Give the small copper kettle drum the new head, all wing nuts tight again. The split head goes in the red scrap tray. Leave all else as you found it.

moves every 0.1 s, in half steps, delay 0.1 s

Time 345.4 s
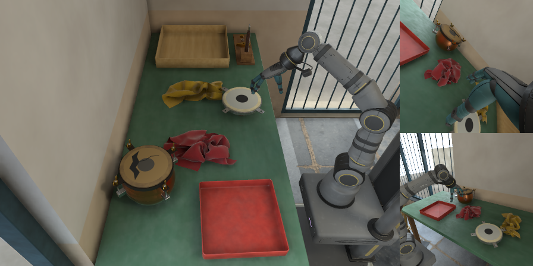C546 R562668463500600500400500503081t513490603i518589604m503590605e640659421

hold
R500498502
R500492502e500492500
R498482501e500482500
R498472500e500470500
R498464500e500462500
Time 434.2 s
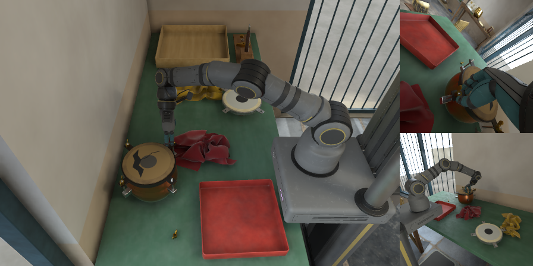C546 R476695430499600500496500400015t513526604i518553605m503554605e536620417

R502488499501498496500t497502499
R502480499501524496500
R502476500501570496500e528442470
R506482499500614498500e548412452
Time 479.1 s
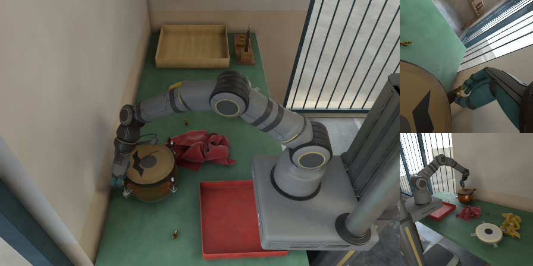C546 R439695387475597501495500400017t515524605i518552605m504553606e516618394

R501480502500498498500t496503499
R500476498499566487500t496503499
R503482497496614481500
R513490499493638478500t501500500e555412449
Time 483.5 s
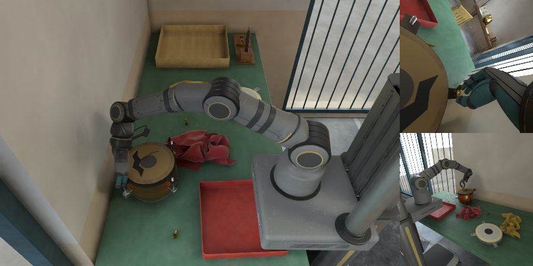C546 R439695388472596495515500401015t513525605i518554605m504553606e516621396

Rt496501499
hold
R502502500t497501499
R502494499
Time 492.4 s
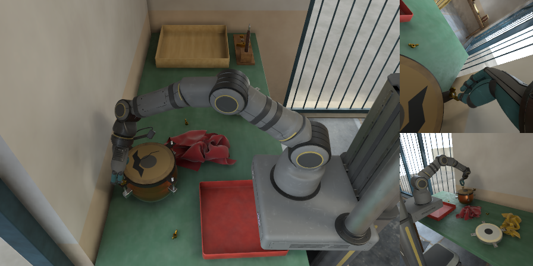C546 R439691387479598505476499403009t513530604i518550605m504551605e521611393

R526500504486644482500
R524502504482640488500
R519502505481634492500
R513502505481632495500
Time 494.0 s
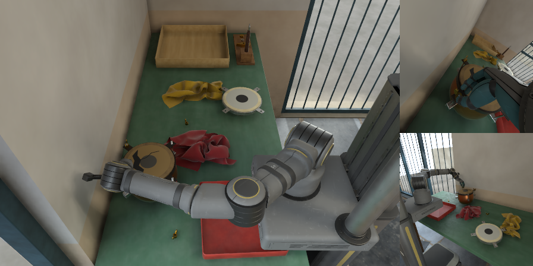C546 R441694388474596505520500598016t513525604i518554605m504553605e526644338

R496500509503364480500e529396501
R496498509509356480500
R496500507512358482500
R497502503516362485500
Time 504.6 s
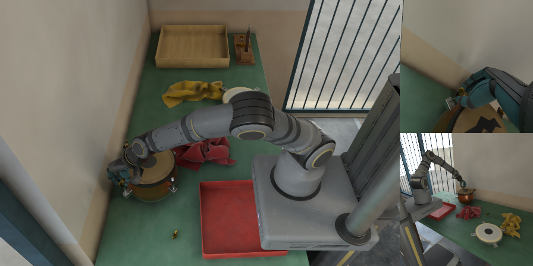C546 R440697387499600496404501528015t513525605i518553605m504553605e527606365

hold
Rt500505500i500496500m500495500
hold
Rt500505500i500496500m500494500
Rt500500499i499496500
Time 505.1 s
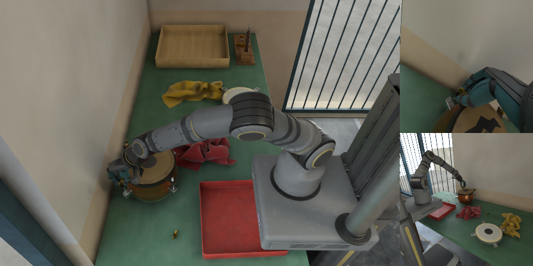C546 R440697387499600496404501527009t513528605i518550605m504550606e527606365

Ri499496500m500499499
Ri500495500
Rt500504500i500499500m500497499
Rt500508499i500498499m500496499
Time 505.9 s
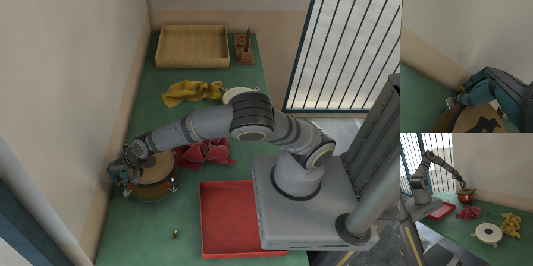C546 R440697387499600496404501527006t513529604i518547605m504549606e527605366

R500500498513426499500e495482598
R500498498514412501500
R501498496514406503500t498509497i499495498e494500587
R502498499513406505500t498510497i499494498
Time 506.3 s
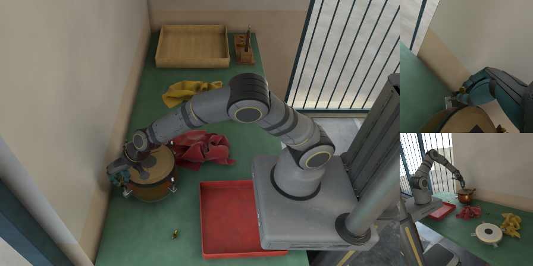C546 R440697387500600504401500485005t515530605i518547605m503548606e527603382

R502498499511412505500t498511496
R504498501509422506500
R502496500507436506500m500494497
R502492500505450505500
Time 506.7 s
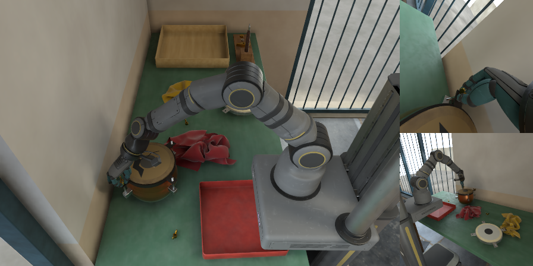C546 R440697387493599509422500437005t514529605i518546605m503548606e525605391

R502488500503466503500
R500484502501480502500
R500476500500490500500
R500466500500496500500t498508498i500498500m501496498
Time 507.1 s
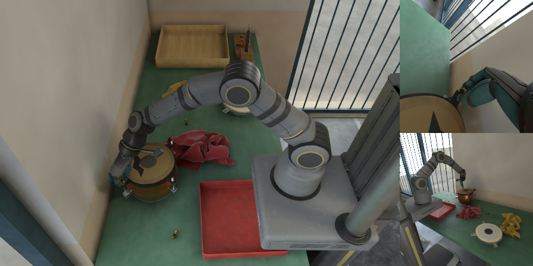C546 R440695387489599509436500423005t513529604i518546605m503547606e525606393

R500466500
Ri500498499m501495498
R500492502
hold
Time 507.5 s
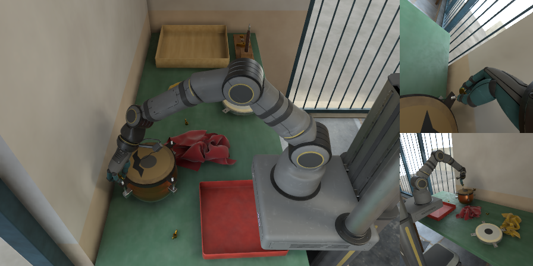C546 R440690387489599509437500422005t512529605i518546605m503549606e526604392

hold
R506488483498518500500
R512476460499538498500
R518470424497566497500
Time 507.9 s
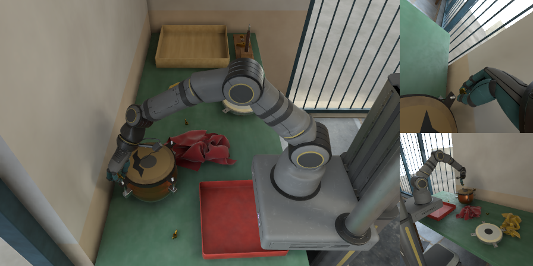C546 R441689385489599509433500426005t512530605i518546605m503549607e528601390

R517478401495586495500t500509497i500497499m501493497
R513504402493598496500t500511496i499496498
R505532417492602498500
R504566441492604500500m500492496
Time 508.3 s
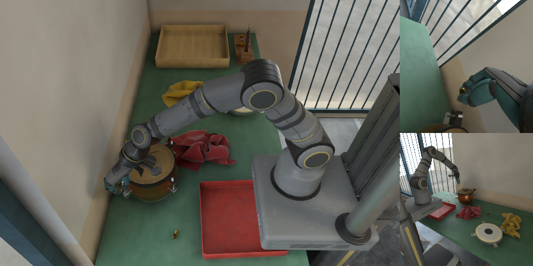C546 R444687370498600509405501468005t513530605i518546604m504549607e534598370

R508598467494608501500i500496499
R513622489493612503500
R516632500495614505500
R516630504496606507500
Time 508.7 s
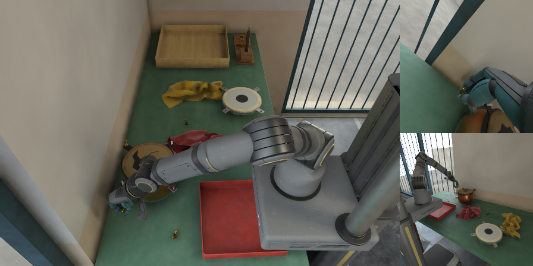C546 R446705364503600503406502534005t513530604i518546605m503548606e535619338

R514618503498590508500e515688421
R511602505499566506500e506642465
R507580504499538504500e498594489
R503560503e496552501
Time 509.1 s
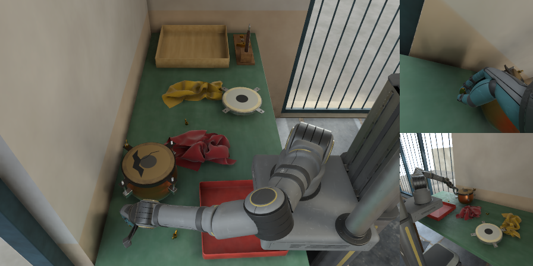C546 R448725364500600500435500576005t513530604i518546605m503548606e536647329

R501544502500504500500e493534504
R501530502t499507498i500498500m500494497e495524503
R501516502
R500506502i500498499
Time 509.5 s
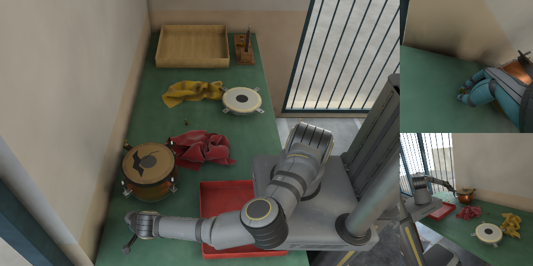C546 R448733364500600500438500578005t513530604i518546605m503548606e536652329

Rt500508497
hold
hold
Rt499505499i500499500m501497499
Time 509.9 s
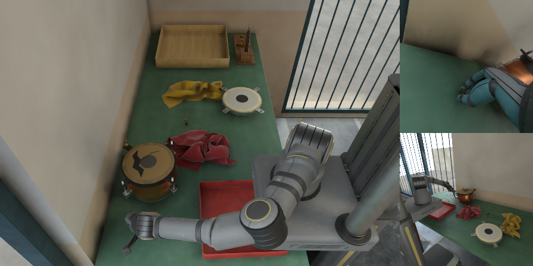C546 R448733364500600500438500578005t513529604i518546605m503548606e536652329

Rt499500500i500499500m500499500
Rt500499500i500501500m500501500
Rt500499500i500502500m500502500
Rt500498500i500503500m500503500
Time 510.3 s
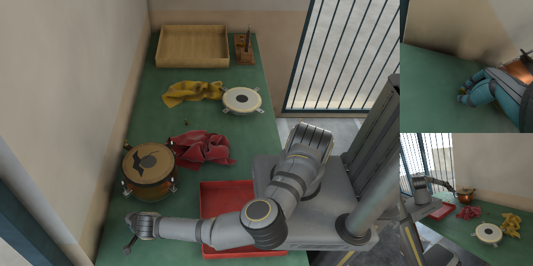C546 R448733364500600500438500578007t513528605i518546605m503548606e536652329

Rt500498500i500503500m500504500
Rt500494500i500507500m500508500
Rt500493500m500508500
Rt500493500
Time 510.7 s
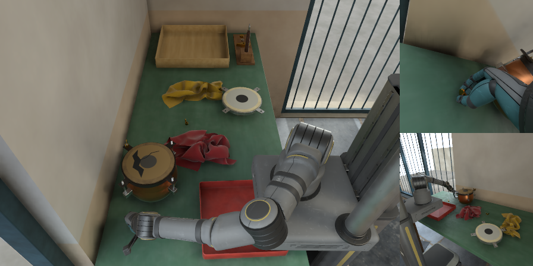C546 R448733364500600500438500578015t513525604i518552605m503554605e536652329

Rt500495500m501504500
hold
R500498502m501501500
R500492502t500501500
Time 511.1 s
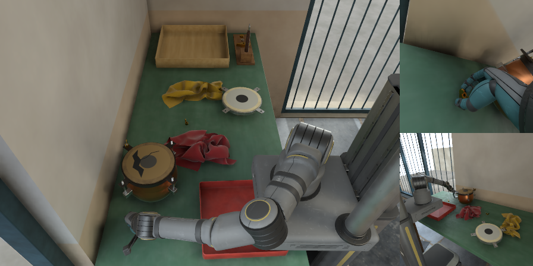C546 R448733364500600500438500578024t513520604i518555605m504559605e536652329

R500482500t501507499i500498500m500498499
R500470500t501511498i499496499m499496499
R500458500t500501500i500501500m499498500
R500446502t500499500i500501500m499500500
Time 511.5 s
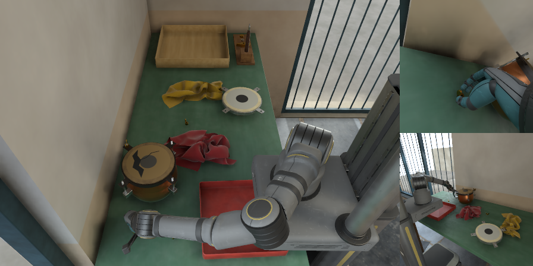C546 R448729363500600500437500578015t513527603i517552604m503556605e536649329

R500438500t499496501i500503501m500499501
R499422496
R497396493
R496372491
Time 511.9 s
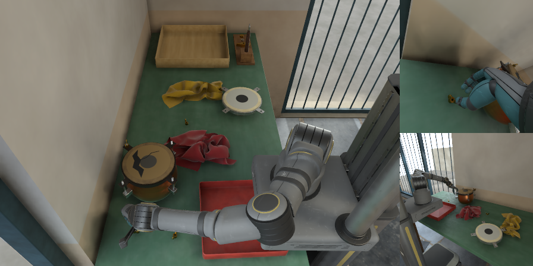C546 R448715363500600500437500578020t513523604i517555605m503556606e539641328

R498358491e523438499
R496352489
R496350489
R496358491
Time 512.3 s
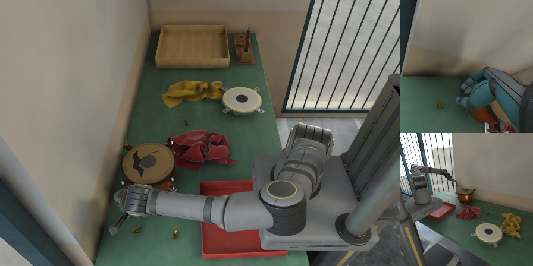C546 R448690360500600500437500578020t513523604i517555605m503555606e543629328

R499372496
R501402504
R505442522
R505474530
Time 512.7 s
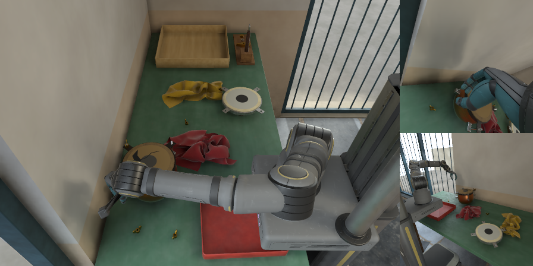C546 R448672360500600500438500578020t513523604i517555605m503555606e544622330

R504494526
hold
hold
hold
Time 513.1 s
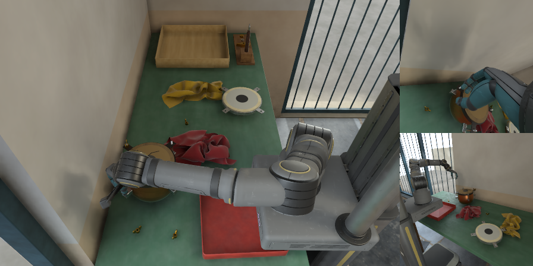C546 R448670364500600500438500578020t513523604i517555605m503555606e544620332

hold
B500492500
B500478500
B500461500
B500450499
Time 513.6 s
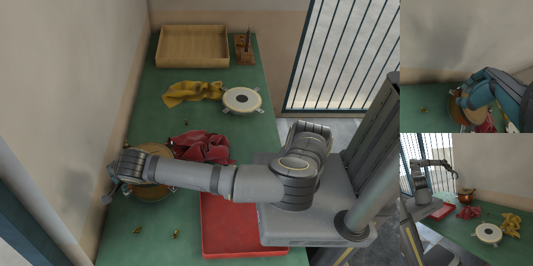C546 R448670368500600501438499578020t513523604i517555605m503555606e544620335

B499445499
B499449500
B500459500
B500474500
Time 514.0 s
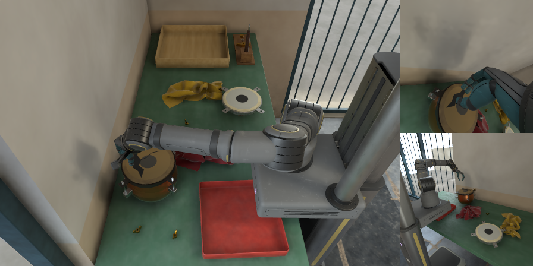C546 R449670392500600500438500578020t513523604i517555605m503555606e545620360

hold
hold
hold
hold
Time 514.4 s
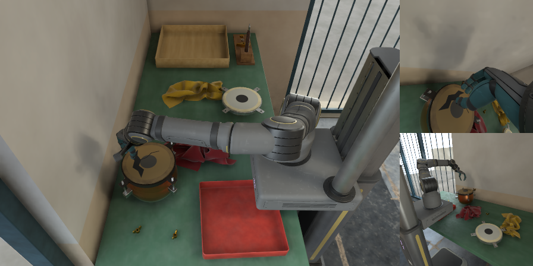C546 R449670394500600500438500578020t513523604i517555605m503555606e545620362

hold
hold
hold
R493508519500480498500t500502500i500498500m500499500
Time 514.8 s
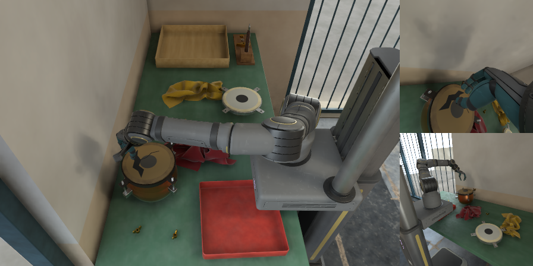C546 R449670394500600500438500578020t513523604i517555605m503555606e545620362

R484520539503454497500t501505499i500497499m500498499
R473538570503420495500t500502500i500498500m500497500
R467552589505398495500t500501500i500499500m500499500
R467554595507392497500t500504499i500497499m500498499
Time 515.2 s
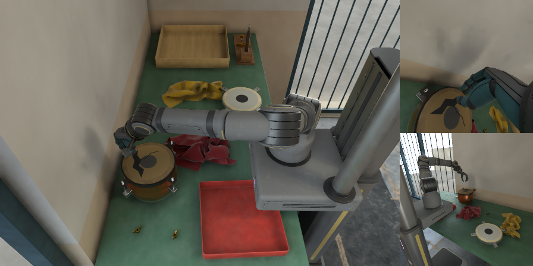C546 R446675402503600502417501555015t513526604i517553605m503553605e544614367

R469548589508394500500t500499500i501500500m500499500
R470538583508400502500t500503499i500498499m500498499e448458675
R469534581507402504500t500498501i500502501m500501501
R470532575505410505500t500502500i500499500m500499500
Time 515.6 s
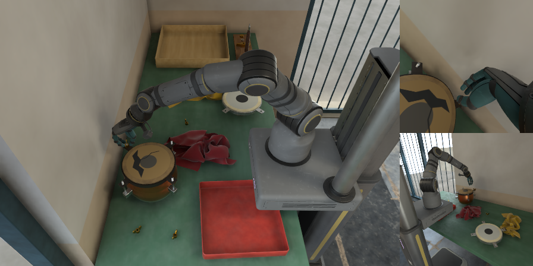C546 R440685419500600509401502487012t513527604i518552605m503552605e532600402

R475526562503426505500t500506499i500497500m500499500
R483520545501448504500t500499500i500500501m500499500
Rt500501500i500499500m500499500
Rt500497501i500501500m500501500
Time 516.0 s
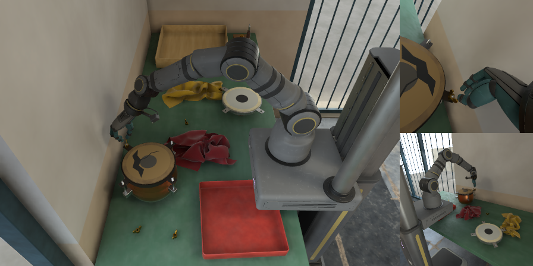C546 R436689428494599511412500453010t513529604i518551606m503551605e526605416

R500500502500498500500
hold
hold
hold
R500516500500496500500
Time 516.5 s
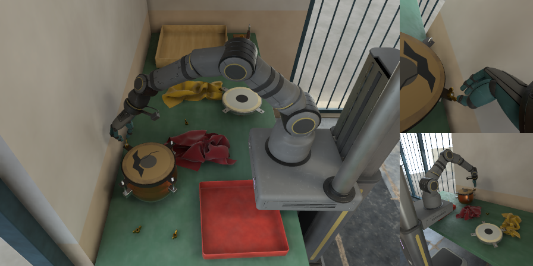C546 R436689428494599511412500452012t513527604i518551605m503552605e526605416

R500530500500494500500
R500538500
R500530500502494500500
R502520499503474503500
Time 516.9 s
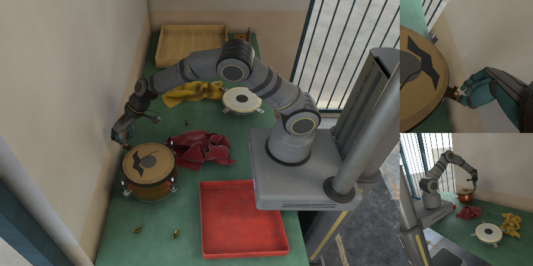C546 R436694428494599511414500449012t513527604i518551605m503552605e524607418

R502508500507450506500
R502502500508436508500
R500500500510436511500
R500498500508442510500e487520520
